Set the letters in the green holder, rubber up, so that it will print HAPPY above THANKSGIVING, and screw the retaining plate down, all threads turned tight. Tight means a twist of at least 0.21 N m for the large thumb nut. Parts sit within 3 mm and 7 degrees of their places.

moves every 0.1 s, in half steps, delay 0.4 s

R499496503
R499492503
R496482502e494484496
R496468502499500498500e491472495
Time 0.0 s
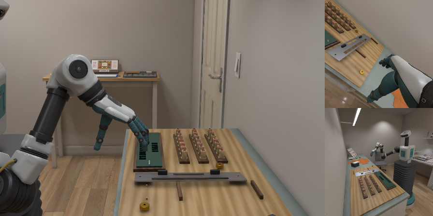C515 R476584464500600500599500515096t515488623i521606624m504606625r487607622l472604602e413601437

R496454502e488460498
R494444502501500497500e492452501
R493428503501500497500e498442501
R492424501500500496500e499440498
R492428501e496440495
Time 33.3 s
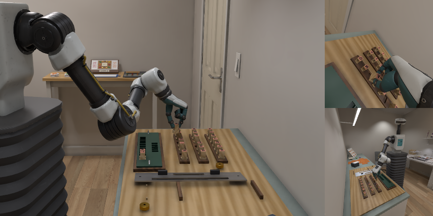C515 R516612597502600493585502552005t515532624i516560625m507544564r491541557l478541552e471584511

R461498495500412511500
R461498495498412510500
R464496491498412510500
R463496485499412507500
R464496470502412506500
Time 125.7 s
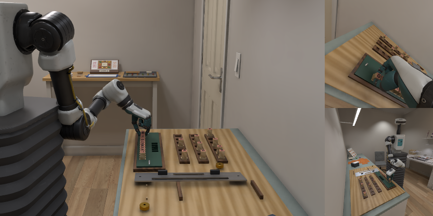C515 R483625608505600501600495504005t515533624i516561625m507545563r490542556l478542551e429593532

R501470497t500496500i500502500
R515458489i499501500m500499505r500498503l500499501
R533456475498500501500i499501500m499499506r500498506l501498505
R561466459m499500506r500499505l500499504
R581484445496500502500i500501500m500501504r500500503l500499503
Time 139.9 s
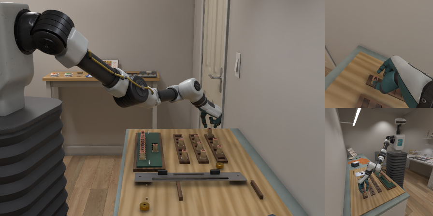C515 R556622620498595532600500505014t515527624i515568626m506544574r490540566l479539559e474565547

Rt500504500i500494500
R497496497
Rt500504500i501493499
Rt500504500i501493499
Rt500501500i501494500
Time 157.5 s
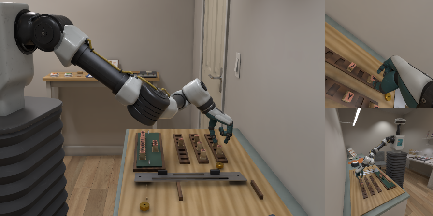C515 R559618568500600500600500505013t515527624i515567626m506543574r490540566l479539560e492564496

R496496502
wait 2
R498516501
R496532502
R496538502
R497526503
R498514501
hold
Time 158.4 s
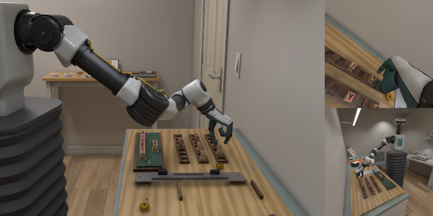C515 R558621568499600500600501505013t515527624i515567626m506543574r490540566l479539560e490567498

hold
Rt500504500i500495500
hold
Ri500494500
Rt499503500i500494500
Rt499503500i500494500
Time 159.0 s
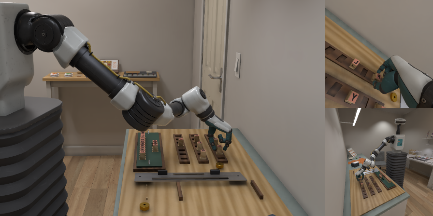C515 R558625569500600500600500505013t515527624i515567626m506543574r490540566l479539560e488569499

Rt500501500i501497499
Rt501506498i501493497m500500499r500500499l500500499
Rt502511496i502489495m500500497r500500497l501500497
R498494501t502513496i502488496
R498484501m500500497r500500497l501500497
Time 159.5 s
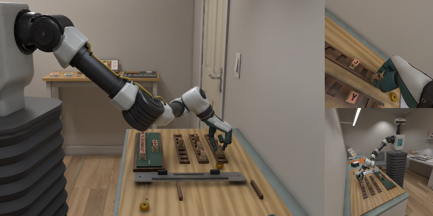C515 R558625569500600500600500505007t515530625i515560626m506544574r490540566l479539560e488569499

R498470501m500500497r500500497
R494450500t501512497m500500497l500500498
R484438504m500500497r500500497l500500498
R454442515498498501500
R424458525494498502500m500500497r499501497l500501498
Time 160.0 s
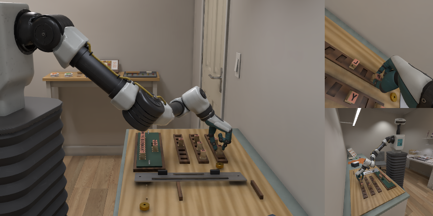C515 R558624569500600500600500505005t516531624i516559625m506544571r491540562l479539556e489568499

R401476533495498504500
R394488537495498504500m500500497l500501498
R392496536493498505500
R394498536m500501498r500501499l500501499
R392498536493500505500
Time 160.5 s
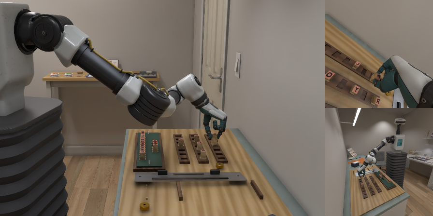C515 R549613572499600498600501505005t516531624i516559625m506544566r490540558l479540553e490566497

R394498537
R394498537493498503500m500500499r500501499
R394500536493498503500
R397506534490498506500
R406514530489500509500
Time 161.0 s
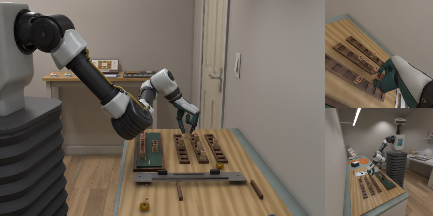C515 R523612581496600494600505506006t516531624i516559625m506545563r490541557l478541551e473583508

R437524520485500511500
R471528508484500509500
R493524499488500507500
R499518498492502506500
R499508498
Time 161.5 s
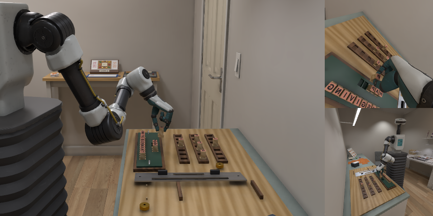C515 R499614589491599487599510507006t516531624i516559625m506545562r490542556l478542551e451591523

hold
hold
hold
hold
Rt502512496r500501500
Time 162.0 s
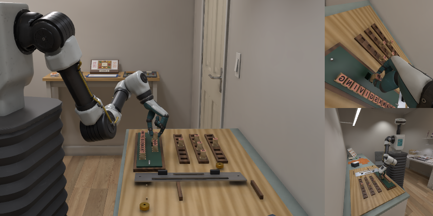C515 R497619589486597479599515505006t516531624i516559625m506545562r490542556l478542551e450591526

hold
hold
R499496498
hold
hold
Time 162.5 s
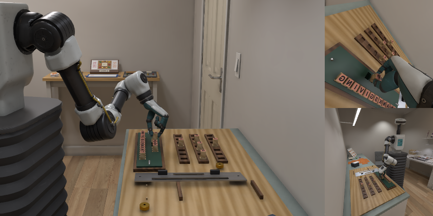C515 R497619589486597479599515505006t516531624i516559625m506545562r490543556l478542551e450591526

hold
R498502494499498498500
R497506488
R497508488
R498506494
R500504500
R501502502
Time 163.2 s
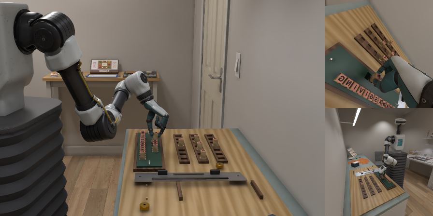C515 R497620588487597478599515505006t516531624i516559625m506545562r490543556l478542551e450591525

R502500504
R502498504501500497500
R497500499511502491500
R492500490524502484500
R489502483529502481500
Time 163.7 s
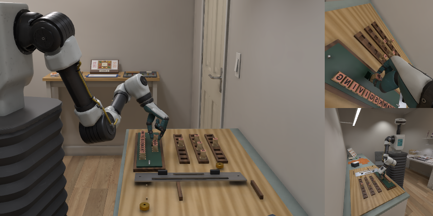C515 R497621587487597478599514506006t516531624i516559625m506545562r490543556l478542551e450591524

R489504483528502484500
R491508489520502490500
R493512494510500494500
R497508499505500496500
hold
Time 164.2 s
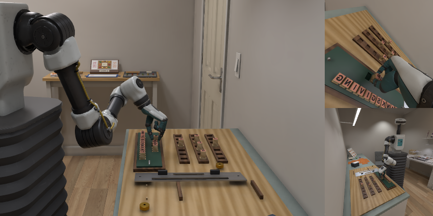C515 R497622586497600492600504506005t516531624i516559625m506545562r490543556l478542551e447595514

hold
R497498499
hold
hold
R498498501t501509498i501491497
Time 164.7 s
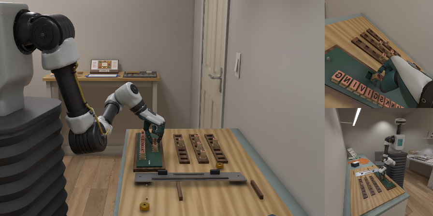C515 R496625586501600500600499505005t516532624i516559626m506545562r490543556l478542551e445595510

Rt500503499i500497499
Rt500499500i500501500
R497494499t500497500i500503500
R497484499t500496500i500504500
R502472499
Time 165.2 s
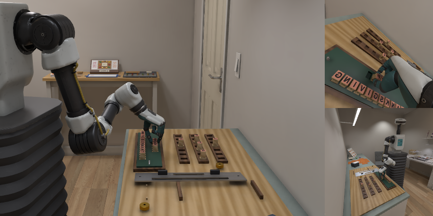C515 R496625586501600500600499505006t516531624i516559625m506545562r490543556l478542551e445595510

R516462498t500499500i500505500m500499503r500499502l500499501
R539456495t499500500i499504500m500499504r500497504l501497503
R569466489m500500506r500498506l501498505
R593482485m500499504r500499503
R607494481t500500501m500498505r500500502
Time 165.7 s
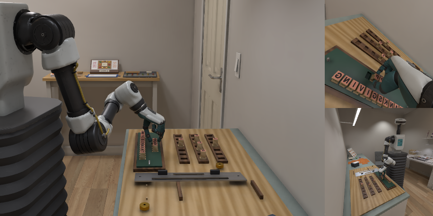C515 R497622585501600500600499505013t516527624i516564626m506545563r490543556l478542551e447595510

R610496483m500499504r500500502l500500502
R608496483501500502500m500499503
R602496484m500500502r500500502l500500502
R585496486m500501502r500500502l500500502
R564496488r500500502
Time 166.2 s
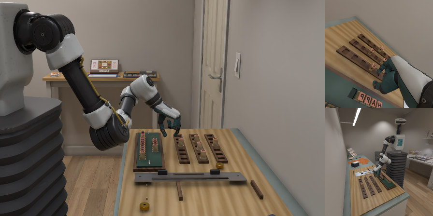C515 R517617582501600500600499505013t515527624i515568626m506542570r490540562l479539556e470585505

R542498491
R524500494m500501501
R510502498
hold
hold
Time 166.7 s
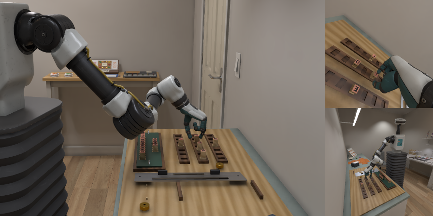C515 R538617579499600500600501505013t515527625i515568626m507543573r490540565l478539559e482575502

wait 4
R496496502
hold
R496496502
hold
hold
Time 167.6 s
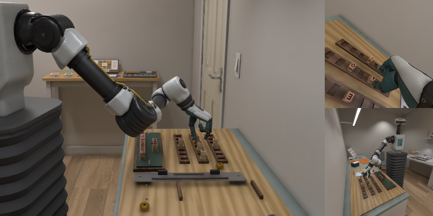C515 R541618578500600500600500505014t515527625i515568626m507544574r490540566l478539560e483575502

R498516501
R498532501
R496538500
R498526501
R498514501
hold
R497498499
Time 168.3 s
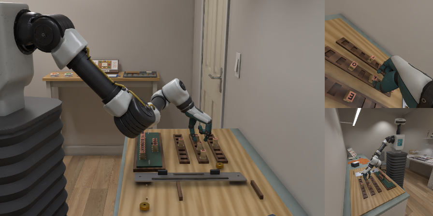C515 R540622578500600500600500505014t515527625i515568626m507544574r490540566l478539560e480577503

Rt499506500i500494500
hold
Rt500506500i501494500
Rt500506500i501494500
Rt500503499i500496499
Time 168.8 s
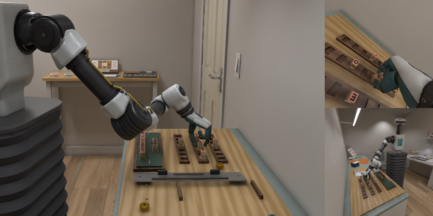C515 R540625578500600500600500505013t515527625i515568626m507544574r490540566l478539560e479578504

Rt501508497i501492497m500500498r500500499l501500499
Rt502512495i502488495m500500497r500500497l501500497
Rt501514496i502487496m500500497
R498494501t501513496m500500497r500500497l501500497
R498484501m500500497r500500497l501501497
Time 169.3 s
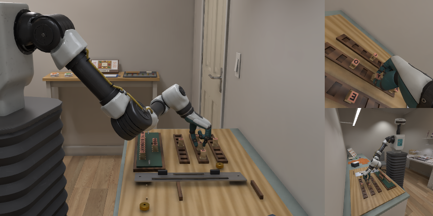C515 R540625578500600500600500505005t515532625i515562626m507544574r490540566l478539559e479578504

R496470502m500500497
R492448501m500500497r500500497l500500498
R481434506498500501500m500500497l500500498
R451442518496500502500m500500497r500501497l500500498
R417460530495498504500
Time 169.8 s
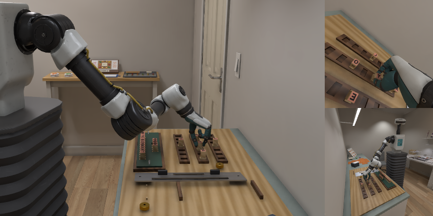C515 R540624578500600500600500505004t515533624i515561626m507544569r490540561l479540555e480577503

R395480539493498505500m500500497r499501498l500501499
R391492541492498506500
R390498542492498506500
R391500541492498506500t502513496m500501499r500502499l500501499
R393504540488498507500
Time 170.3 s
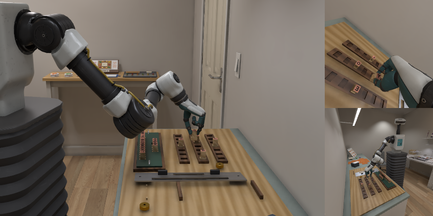C515 R532613581499600499600501506004t515533624i515561626m507544566r491541557l479540552e479578506

R402512534486500508500
R432522524482500510500
R465530510482500510500
R492526501486500508500
R498518496492502506500
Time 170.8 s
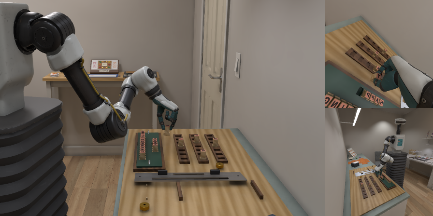C515 R503613592493599490599507507005t515533624i515561626m507545563r490543556l478542551e452590526

R498506496
R497500499499500503500
R497498499
R497496499500500500500
hold
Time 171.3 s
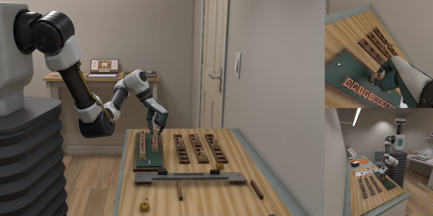C515 R497619594487597479599514505005t515533624i515561626m507545563r490543556l478542551e449590531

hold
hold
hold
R497502493501500497500
R495506489500500496500
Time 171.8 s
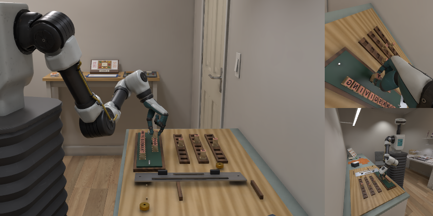C515 R497619594486597479599515505005t515533624i515561626m507545563r490543556l478542551e449590531

R495510489
R496506495
R499504498
R501502502
R503500503
R502498504504500498500
R497498499514502492500
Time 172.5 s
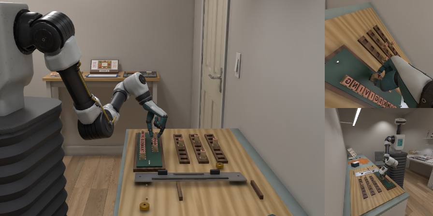C515 R496621592488597479599513505005t515533624i515561626m507545563r490543556l478542551e448591529

R492500490524502484500
R489502485527502482500
R489504483525502483500
R491508489519502488500
R493512494512500493500
